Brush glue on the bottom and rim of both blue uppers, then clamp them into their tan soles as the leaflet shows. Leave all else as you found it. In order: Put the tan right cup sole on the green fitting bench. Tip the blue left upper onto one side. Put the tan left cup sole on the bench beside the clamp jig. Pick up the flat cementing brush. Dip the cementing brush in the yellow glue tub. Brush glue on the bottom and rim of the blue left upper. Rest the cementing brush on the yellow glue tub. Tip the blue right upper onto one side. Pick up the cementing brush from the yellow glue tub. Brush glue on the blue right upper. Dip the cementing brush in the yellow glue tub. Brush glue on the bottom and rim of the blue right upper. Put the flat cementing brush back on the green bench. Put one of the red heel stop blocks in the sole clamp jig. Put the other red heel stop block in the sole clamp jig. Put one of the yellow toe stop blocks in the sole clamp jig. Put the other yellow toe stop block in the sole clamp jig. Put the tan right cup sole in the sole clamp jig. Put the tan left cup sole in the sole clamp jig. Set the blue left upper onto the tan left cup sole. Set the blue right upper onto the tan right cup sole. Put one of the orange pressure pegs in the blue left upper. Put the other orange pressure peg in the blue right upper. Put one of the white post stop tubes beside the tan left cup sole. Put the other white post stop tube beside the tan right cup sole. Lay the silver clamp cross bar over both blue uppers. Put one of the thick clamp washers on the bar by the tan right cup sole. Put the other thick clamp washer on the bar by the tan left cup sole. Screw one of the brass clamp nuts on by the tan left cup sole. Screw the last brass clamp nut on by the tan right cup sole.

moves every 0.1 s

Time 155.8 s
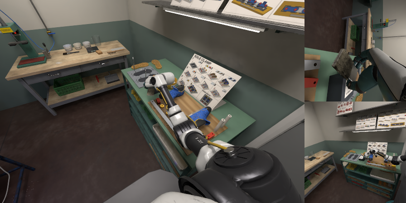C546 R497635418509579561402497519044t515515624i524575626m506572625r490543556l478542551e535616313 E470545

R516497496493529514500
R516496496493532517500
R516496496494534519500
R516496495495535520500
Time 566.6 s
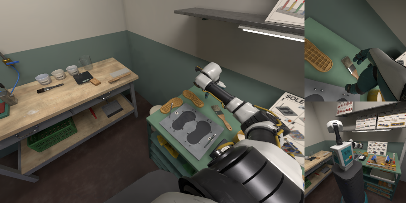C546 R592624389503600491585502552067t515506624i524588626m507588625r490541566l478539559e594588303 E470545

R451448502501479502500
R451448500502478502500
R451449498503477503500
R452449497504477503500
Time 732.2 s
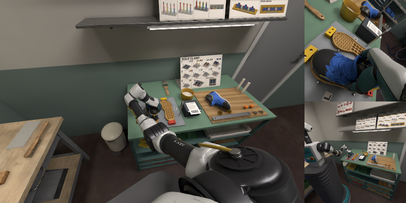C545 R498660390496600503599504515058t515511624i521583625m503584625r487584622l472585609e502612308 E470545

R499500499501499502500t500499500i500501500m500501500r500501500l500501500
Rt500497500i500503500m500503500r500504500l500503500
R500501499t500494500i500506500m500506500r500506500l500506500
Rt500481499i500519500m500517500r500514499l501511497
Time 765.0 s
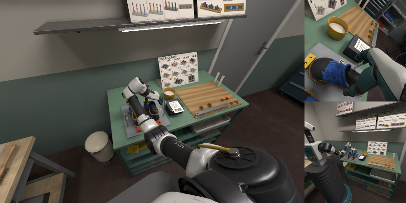C545 R498645390497600503594502534087t516496624i522598626m504598625r488598621l472597606e503614306 E470545

R508486502501500497500
R519473507502500495500
R534464511502501493500
R547465511501502493500
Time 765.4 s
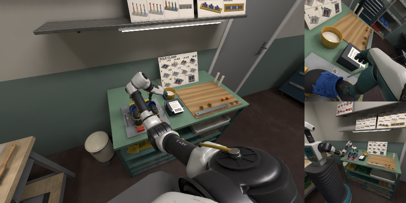C545 R509635394504600505594494533087t516496624i522598626m504598625r488598621l472597606e506613309 E470545

R557479510501503495500
R564496508501504498500
R566511504500505501500
R564518501500506502500
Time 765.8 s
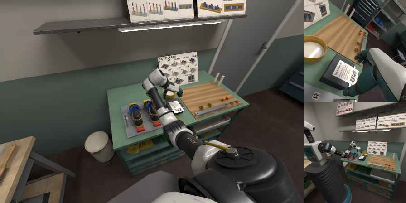C545 R535635397506600505596493527087t516496624i522598626m504598625r488598621l472597606e523615313 E470545

R563522497499507503500
R563521494499508503500
R564517492499510502500
R565513490498511501500
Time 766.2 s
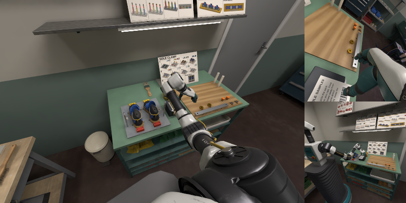C545 R561644395503600503599497515087t516496624i522598626m504598625r488598621l472597606e544616312 E470545

R566508487498513500500
R566503486498513499500
R566502484498513499500
R565503484498512499500
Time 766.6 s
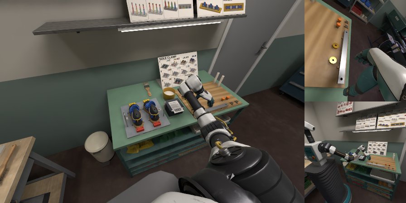C545 R589647389503600499600497497087t516496624i522598626m504598625r488598621l472597606e564611310 E470545

R565506483499511500500
R561506483500509502500
R551504485501507502500
R538501488502506501500
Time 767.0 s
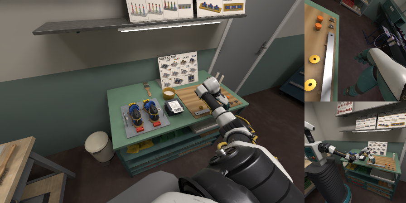C545 R612650384501600499599499484087t516496624i522598626m504598625r488598621l472597606e579603306 E470545

R519499493
R505498496501501500500
hold
hold
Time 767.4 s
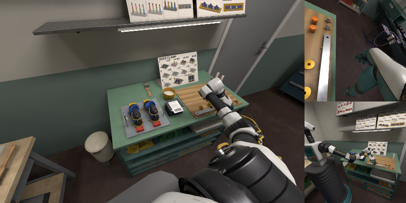C545 R615650382500600500598500483087t516496624i522598626m504598625r488598621l472597606e584600305 E470545

hold
B500499500
B498497502
B496494504
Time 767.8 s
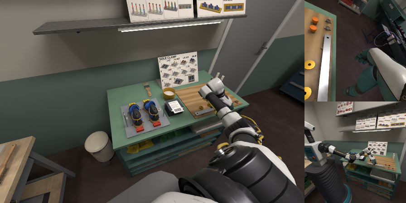C545 R616650382500600500598500483087t516496624i522598626m504598625r488598621l472597606e584601304 E470545

B494490506
B492487508
B489484510
B487481512
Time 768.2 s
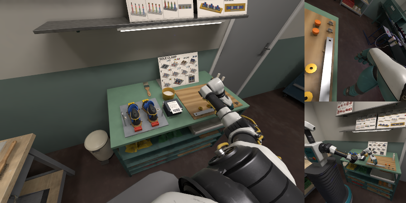C545 R616650382500600500598500483087t516496624i522598626m504598625r488598621l472597606e583601304 E470545

B486478514
B485476515
B484474516
B482471518
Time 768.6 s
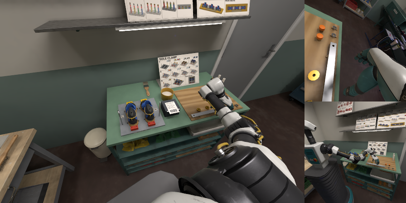C545 R616650383500600500598500483087t516496624i522598626m504598625r488598621l472597606e582601304 E470545

B480469520
B480468520
B479467520
B478465521
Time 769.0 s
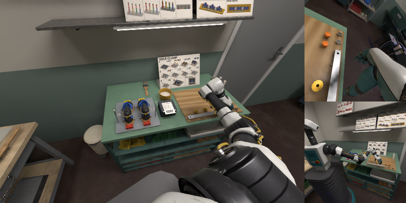C545 R616650383500600500598500483087t516496624i522598626m504598625r488598621l472597606e582601304 E470545

B478465522
B478464522
B479465522
B479465522
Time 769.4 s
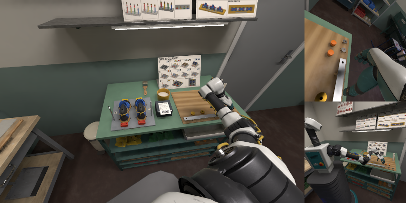C545 R615650383500600500598500483087t516496624i522598626m504598625r488598621l472597606e581601304 E470545

B479466521
B479467520
B480469519
B481470519
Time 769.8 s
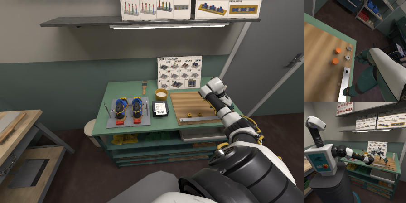C545 R615650382500600500598500483087t516496624i522598626m504598625r488598621l472597606e582601304 E470545

B483472518
B484474516
B485477514
B487479513
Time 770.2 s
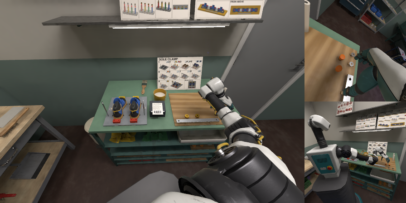C545 R615650382500600500598500483087t516496624i522598626m504598625r488598621l472597606e582601304 E470545

B489482511
B491485509
B493489507
B494492505
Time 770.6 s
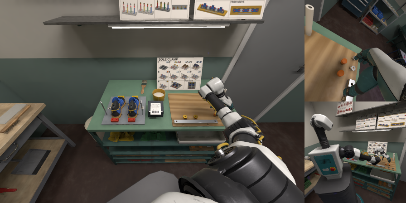C545 R615650382500600500598500483087t516496624i522598626m504598625r488598621l472597606e582601304 E470545

B496495504
hold
hold
hold
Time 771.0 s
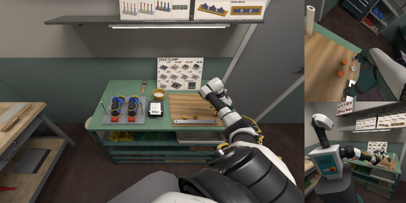C545 R615650382500600500598500483087t516496624i522598626m504598625r488598621l472597606e583601305 E470545

hold
Rt499498500i500502500m500502500r499491500l500499501
Rt500495499i501505499m501504500r500462490l502478504
Rt500493499i502506499m502507500r502445467l506450491
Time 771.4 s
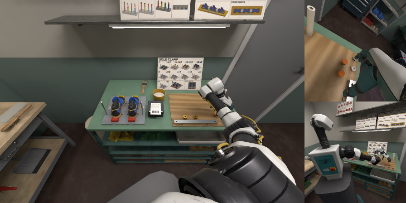C545 R615650382500600500598500483093t515493624i522601625m505601625r487572617l473583610e583601305 E470545

Rt500494499i502505499m502507500r503455451l507445464
Rr502480457l504466454
Ri500501500l502491466
Rl499502485
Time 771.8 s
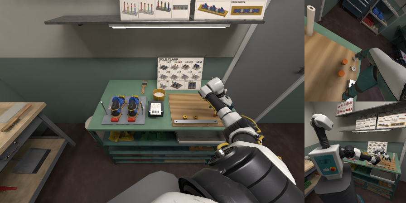C545 R615650382500600500598500483096t515488623i524606624m506606625r490540568l479538564e583601305 E470545

Rt500501501i500498501m500499500r500500497l500501494
Rt500512501i500489501m500488500l500501497
Ri500489501
Rt500515501i500489500m500489500
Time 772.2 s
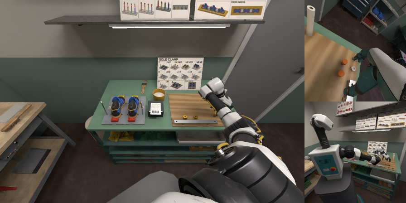C545 R615650382500600500598500483082t515499624i523595626m506596625r490540566l478539560e583601305 E470545

Rt500513501i500490500m500488500
Rt500513500i500489500m500488500
Rt500512500i500489500m500488500
Rt500510500i500489500m500488500
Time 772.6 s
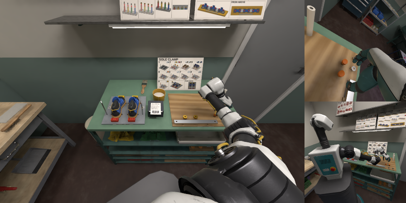C545 R615650382500600500598500483053t515514625i523581626m506582626r490540566l478539560e583601305 E470545

Rt500499500i501500500m500499500
Rt500508499i500496499m500495499r500500499l501500499
Rt500503500i500495500m500496500r501500500l501500500
Ri500495500r500500501
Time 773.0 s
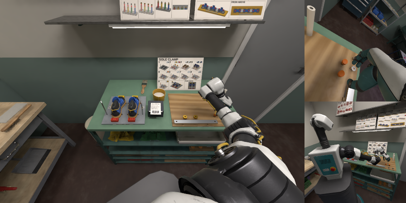C545 R615650382500600500598500483041t515520624i524575625m506575625r490540566l479539560e583601305 E470545

Rt500504500m500498500r500500501
Rt501516497i499493499m500493498r500500498l500500498
Rt500500499i500499500m500499500r500500499l500500499
R500506500t500496500m500501500l500499500
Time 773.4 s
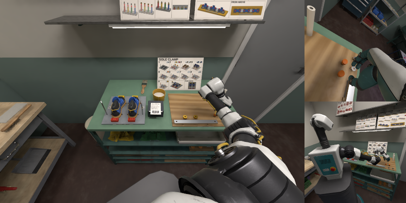C545 R616650383500600500598500483030t515526623i523571625m506571625r490540565l479539559e583601305 E470545

R502519502r500500501l500500501
R502529503
R501531503
R500529501
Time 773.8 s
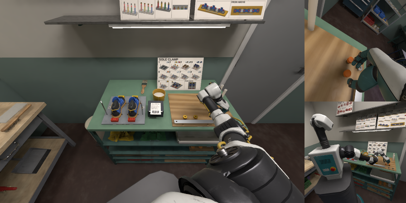C545 R617662384500600500598500483038t515520624i524573626m506573625r490540566l479539560e576605308 E470545

R500526500
R499517498
R499506498
hold
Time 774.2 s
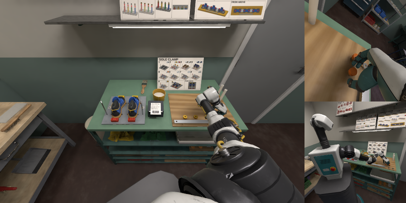C545 R617669384500600500598500483038t515520624i524573626m506574625r490540566l479539560e570607310 E470545

hold
hold
hold
Rt500505500i500495500m500496500
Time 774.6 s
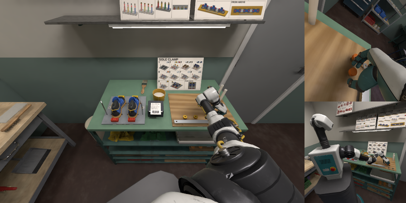C545 R617669384500600500598500483038t515521624i524573626m506573625r490540566l479539560e570607310 E470545

hold
Ri500494500m500496500
R499498498t500503500i500494500m500496500
Rt500503500i500494500m500496500
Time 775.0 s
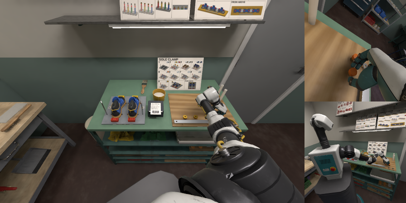C545 R617669384500600500598500483026t515526624i524566626m506568625r490540566l479539560e570607310 E470545

Rt500503500i500494499m500496500
Rt500503500i500494499m500496500
Rt500503500i500499500m500496500
Rt500504500m500496500
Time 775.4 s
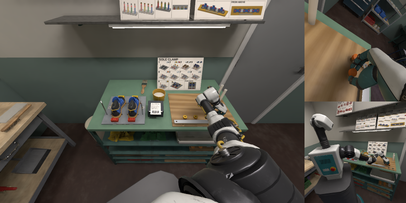C545 R617669384500600500598500483020t516529624i524563626m506564625r490540566l479539560e570607310 E470545

Rt499499500m500498500
Rt500505499i499495499m500498499l500500499
Rt500510497i499492498m500495498r500500497l500500497
Rt501512497i499493498l501500497
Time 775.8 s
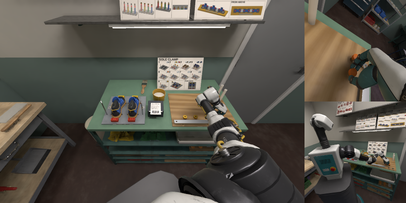C545 R617669384500600500598500483017t515530624i524562626m506563625r490540564l479539558e570607310 E470545

Ri499493498m500494498r500500497
Rt501511497r500500497l501501498
Rl501500498
Rr500500497l500500498
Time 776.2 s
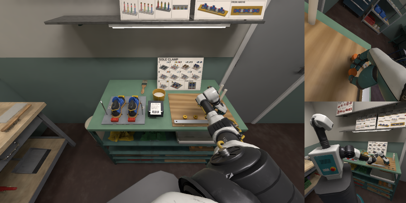C545 R617669384500600500598500483017t515530624i524562626m506563625r491540561l479540555e570607310 E470545

Rr500500497l500500498
hold
Rr500501498l500501498
R498497499
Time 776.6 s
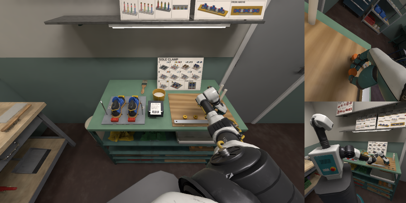C545 R617669384500600500598500483017t515530624i524562626m506563625r491540558l479540553e570607310 E470545

hold
Rr499501498l500501499
Rt501512496i498492497m500493497
Rt502514496i498491497m500492497r499501499l500501499
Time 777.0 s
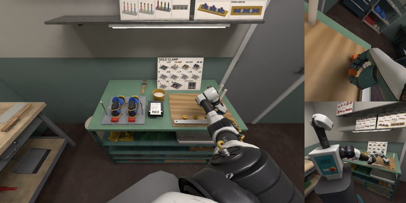C545 R617669384500600500598500483017t515531624i524562625m506563625r490541556l478541552e570607310 E470545

R498497498t502515496i498490497r500502499
R496489499500499501500
R494477500499497501500
R485477504498491503500m499491496
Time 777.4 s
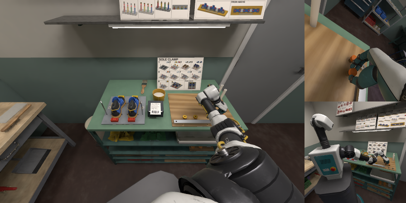C545 R615664385499600499599500486016t515531624i524562626m507563625r490543556l478542551e572606309 E470545

R473490509495482505500
R462501513493474507500t501513496i499492497m499493497
R452505517492468509500t501511497i499493498m500495498
R448504518492464509500
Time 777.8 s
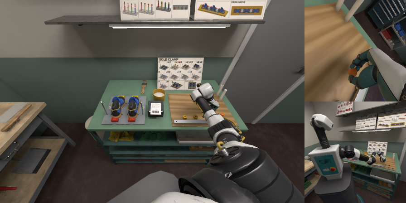C545 R599665391491599487596512524017t515530624i524561626m506562625r490543556l478542551e571608309 E470545

R446502519493463508500
R444500520494462507500
R442498521495461507500
R440495522496461507500
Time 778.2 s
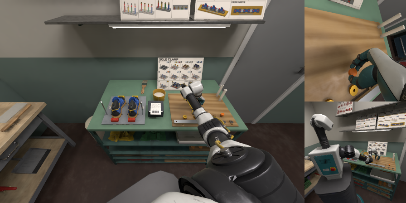C545 R575665399492596473568525569017t515530624i524561626m506562625r490543556l478542551e561610312 E470545

R439492523497462506500
R438488523499464505500
R437485522501466505500
R438483519503468506500
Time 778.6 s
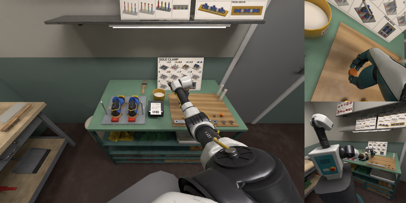C545 R550661409500595470523530593017t515530624i524561626m506562625r490543556l478542551e547608319 E470545

R438480517504470506500
R438477514505472505500
R438475511506473505500
R438474506506475506500
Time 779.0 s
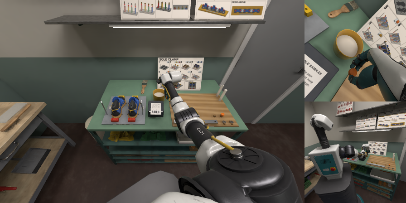C545 R525652415504597477482523596017t515530624i524561626m506562625r490543556l478542551e535605323 E470545

R438474501506477506500
R437474496507478506500
R438476492507479506500
R438478486506480507500
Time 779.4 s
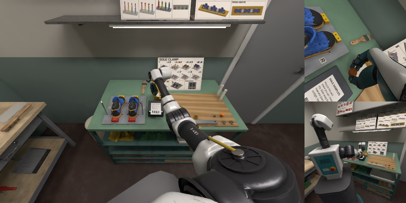C545 R499643414501599487452512587017t515530624i524561626m506562625r490543556l478542551e526605323 E470545

R438479482505480507500
R439482479504481507500
R439485478503482506500t501513496i498492497
R438488476502483505500t501511497i498493498m500496499
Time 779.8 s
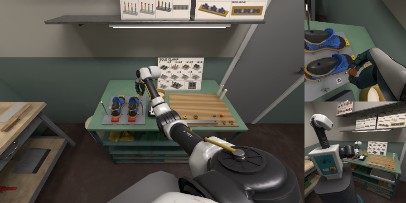C545 R473636406495600492429502571016t515530624i524561625m506562625r490543556l478542551e515606320 E470545

R438490476502483504500
R438493475501483502500
R437493475501483501500
R438493474501483500500
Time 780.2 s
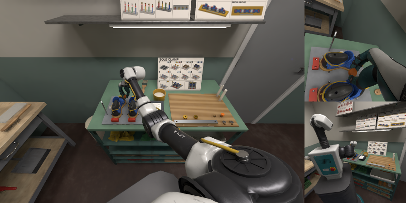C545 R447634397494600492414499551017t515530624i524562626m506563625r490543556l478542551e501602317 E470545

R440492474502484499500
R451496477502486498500
R466504482502490499500
R482506489501495500500t501512496i499492497m500495498
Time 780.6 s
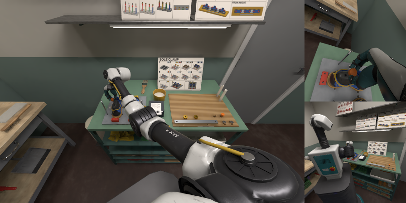C545 R429635389498600494406500535017t515530624i524562626m506563625r490543556l478542551e489594315 E470545

R494503495501498500500t501511497
hold
hold
hold
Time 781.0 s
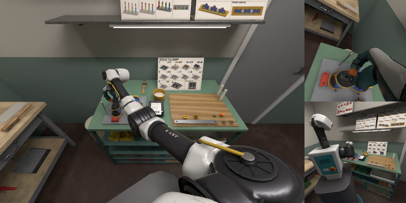C545 R428635388498600494406500534017t515530624i524561625m506562625r490543556l478542551e488594314 E470545

hold
hold
hold
hold
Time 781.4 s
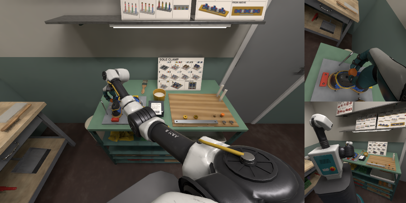C545 R428635388498600494406500534017t515530624i524561625m506562625r490543556l478542551e488594314 E470545

R502505500501500499500
R503511501501500498500
R503513501501500498500
R501508500
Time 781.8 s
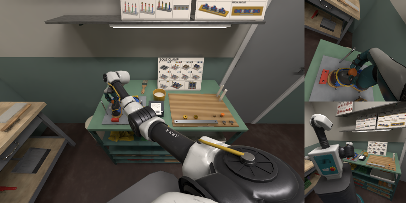C545 R429640389500600496406501534017t515530624i524561625m506562625r490543556l478542551e488593314 E470545

R500504499
hold
hold
hold
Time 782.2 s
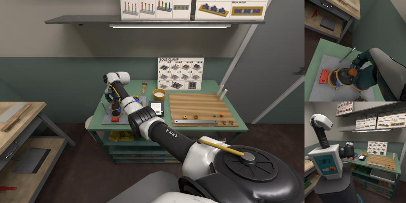C545 R429641389500600496406501534017t515530624i524561625m506562625r490543556l478542551e488594315 E470545

R500499498
R500501498
R499503498
R499504498
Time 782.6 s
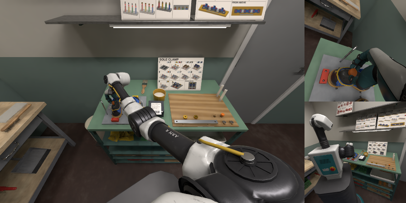C545 R429642389500600496406501534017t515530624i524561625m506562625r490543556l478542551e489594314 E470545

R499504498
R500503498
R500503498
R500504499
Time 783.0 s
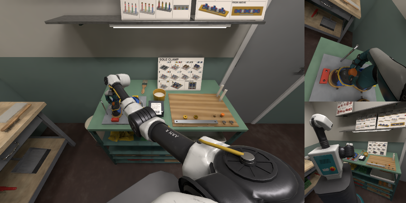C545 R429644389500600495406501534017t515530624i524561625m506562625r490543556l478542551e489594314 E470545

R500504499
R500503499
R500502498
hold
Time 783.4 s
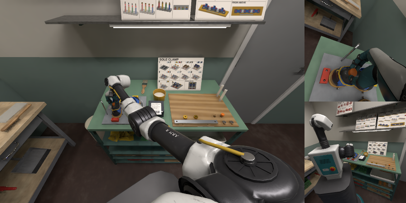C545 R429646389500600496406501534017t515530624i524561625m506562625r490543556l478542551e489593315 E470545

hold
Rt501506498i499497499m500498499
Rt500499500i500499500m500499500
Rt500498500i500502500m500502500
